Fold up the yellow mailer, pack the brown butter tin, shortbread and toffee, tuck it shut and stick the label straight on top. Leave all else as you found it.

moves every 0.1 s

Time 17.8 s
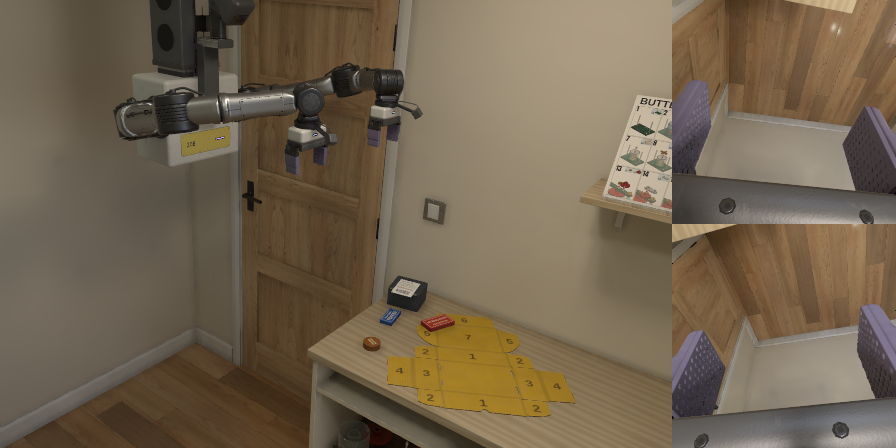C522 R489610617501600507434506425094e409574603 L545605681500600500439500421094e518571757

R502533516510510499500e497518493
R501538519513512499500e496520492
R499541523515515500500e497524492
R497545528517517502500 L500500500
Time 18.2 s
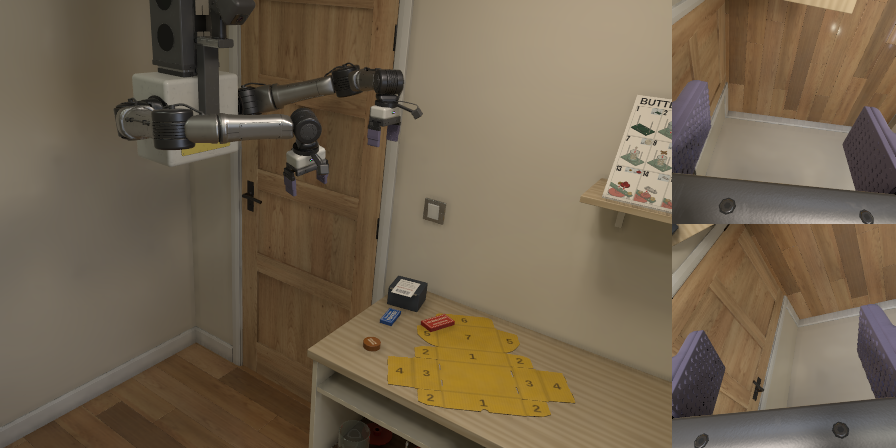C522 R490625625505597523422518440094e407583600 L545605680500600500439500421094e518571757

R495547532519519504500
R492548536522522506500e492536492
R488548540524525508500
R485546543526527511500
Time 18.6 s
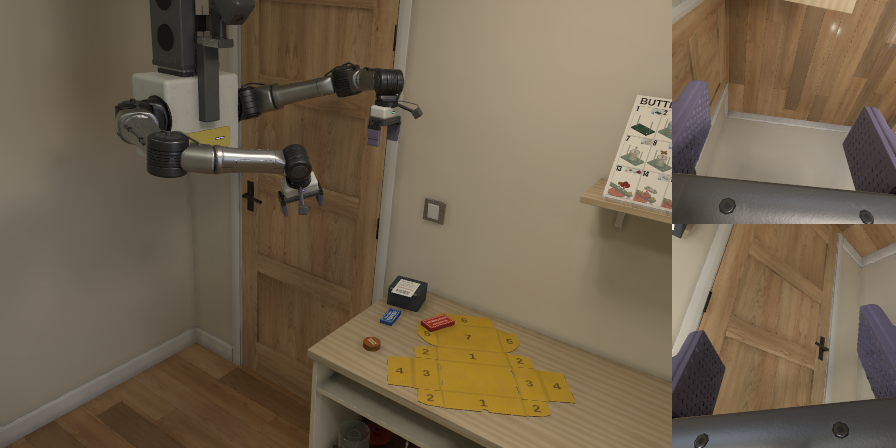C522 R486648642510584553405523481094e404599596 L545605680500600500439500421094e518570757

R482545546528529515500
R479541547529530520500
R475537547531532524500
R473533546532533528500
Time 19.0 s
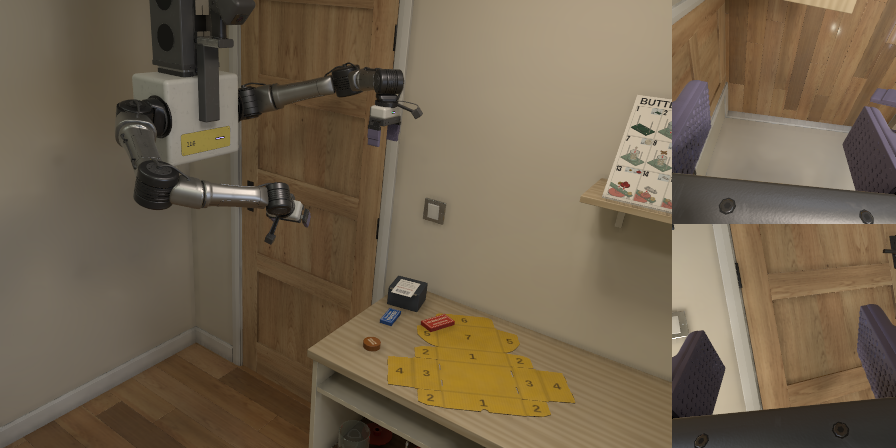C522 R477665663519558579405490530094e396618595 L545605680500600500439500421094e518570757

R471529544533533532500
R469526542534533536500
R467523538535533539500
R467521535535533542500
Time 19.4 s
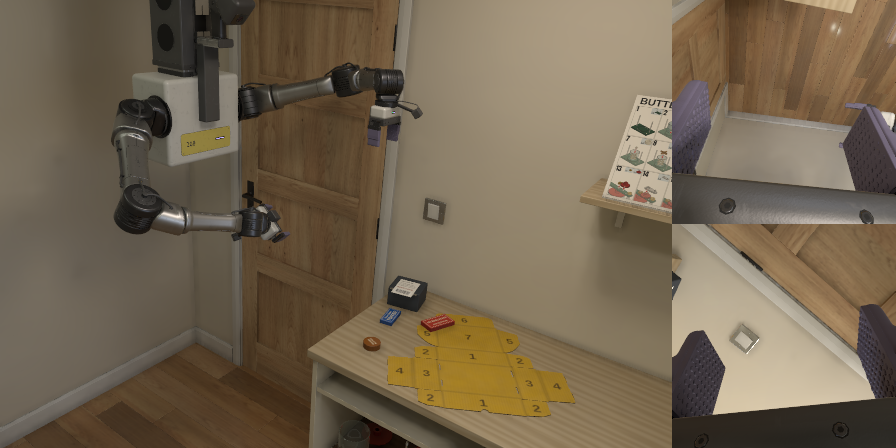C522 R464676680538529588450427546094e383636596 L545605680500600500439500421094e518570757

R466524530535533545500e461538510
R466532522533533547500e458538513
R465543516531534548500
R462551512528535548500
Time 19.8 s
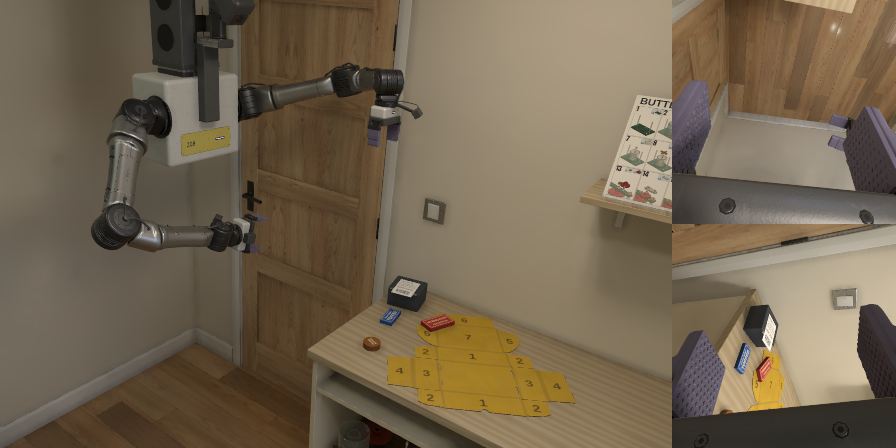C522 R449691690563524574528404507094e366651601 L545605680500600500439500421094e518571757

R456556510524535547500e460525517
R448561508519534545500e462521518
R442562506515533542500e464518518
R435560507512532540500e465516519
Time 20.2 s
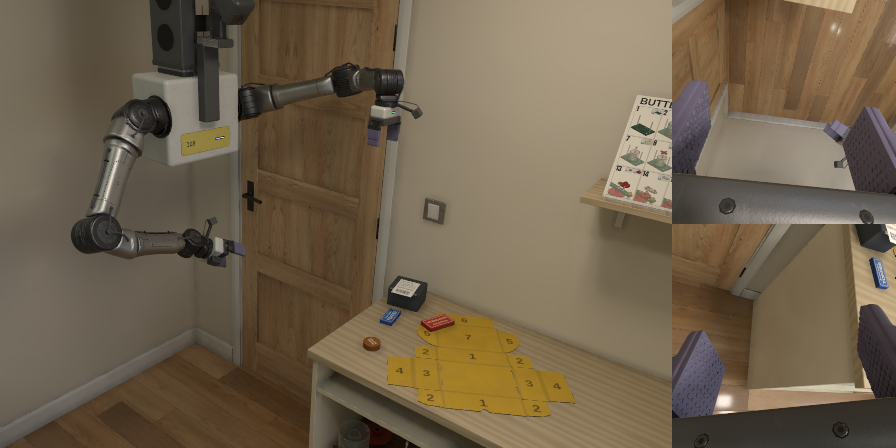C522 R426717693570551550571444457094e349661609 L545605680500600500439500421094e518570757

R430553508509531538500e466513518
R425545508506530536500e467509518
R421538508504529533500e468507517
R421530508502527530500e470505516
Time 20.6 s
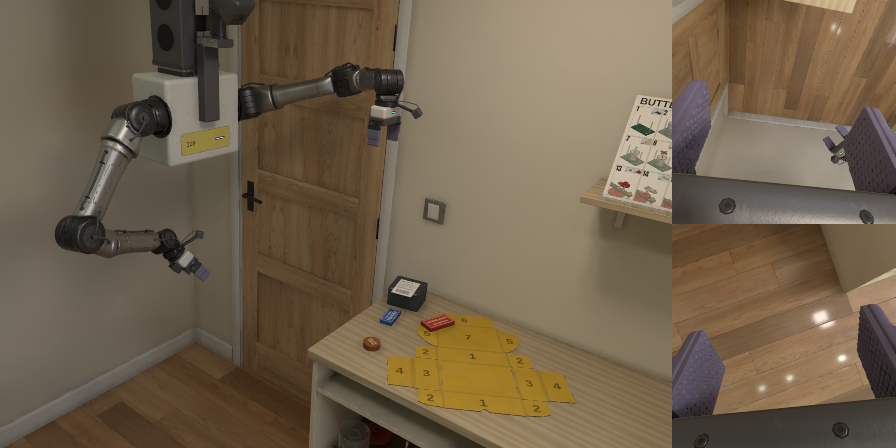C522 R397734697556577530565482426094e334665617 L545605680500600500439500421094e518570757

R422522508500524529500e472503515
R426514508498522526500e474501515
R430508508497520523500e477500514
R436503507496517520500e479499512
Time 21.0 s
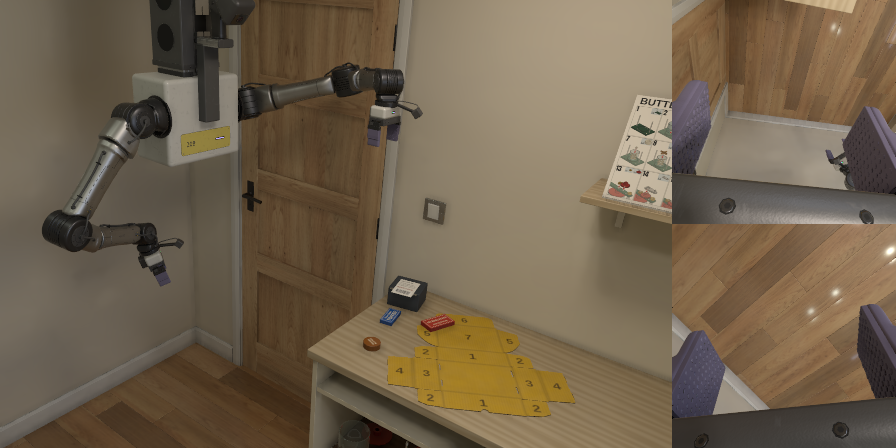C522 R361741701527595513536503407094e323666624 L545605681500600500439500421094e518570757

R442499505495515518500e481498511
R449497505495513516500e484498509
R457495504496510513500e487498508
R465495503496508510500e489498506
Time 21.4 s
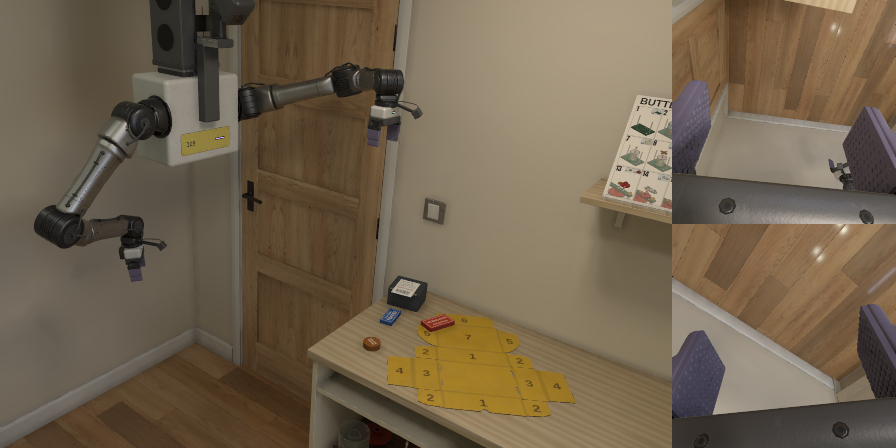C522 R342740703509600504520502402094e315665628 L545605681500600500439500421094e518570757

R473495502497506508500e491498505
R481496502498504506500e494499504
R489497501498503503500e497500502
R496499501499501501500e499500501
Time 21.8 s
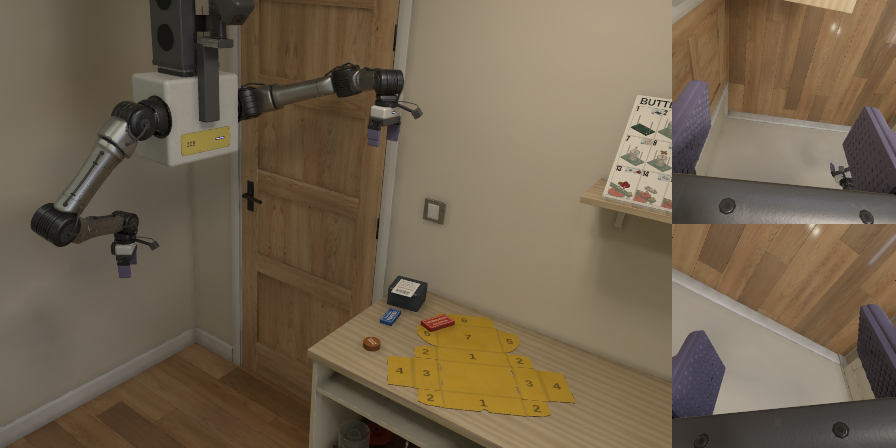C522 R333738704500600500512500401094e312664630 L545605681500600500439500421094e518571757

hold
R501500500
hold
R500500500500500500460 L499502500500500500496
R500500500500500500460 L491513499500498500500
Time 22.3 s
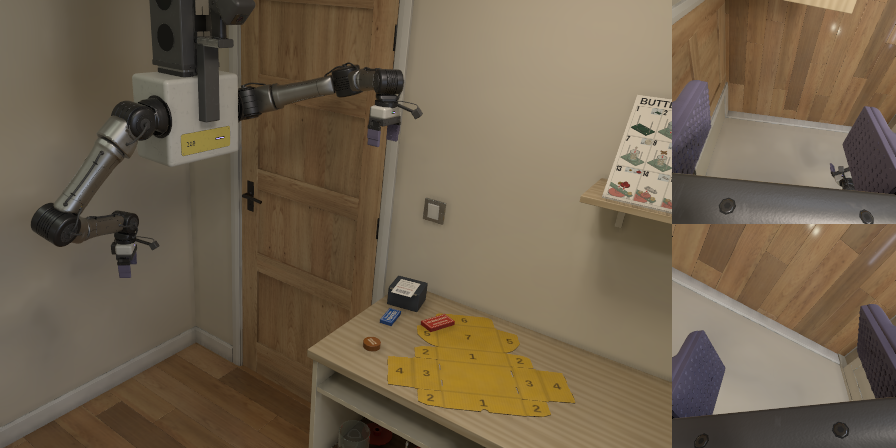C522 R333738704500600500512500401094e312664630 L545605680500600500439500421094e518571757

R500500500500500500460 L481527498500496500500
L470540497500495500500
R500500500500500500460 L463549495500494500500
R500500500500500500460 L460554494500493500500e504518503
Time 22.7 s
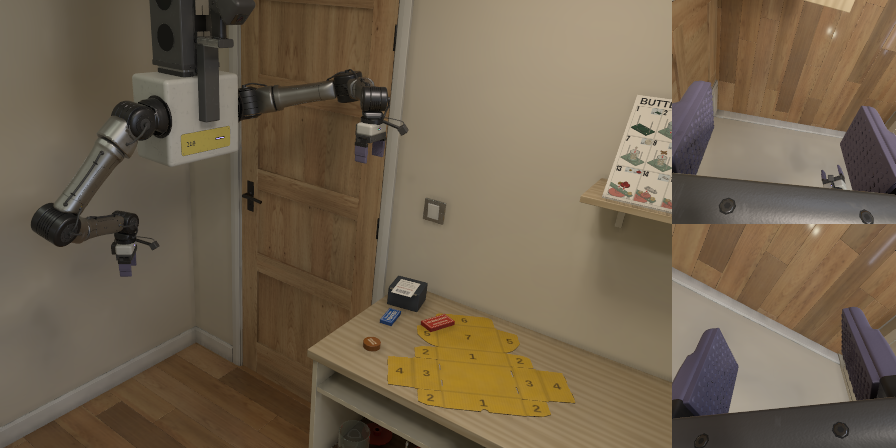C522 R333738704500600500512500401069e312664630 L533621679501600500445500417090e520577760

R500500500500500500460 L460554495500493501500
R500500500500500500460 L460553495500493501500
R500500500500500500460 L460554495500493500500
R500500500500500500460 L460554495500493500500e501522487
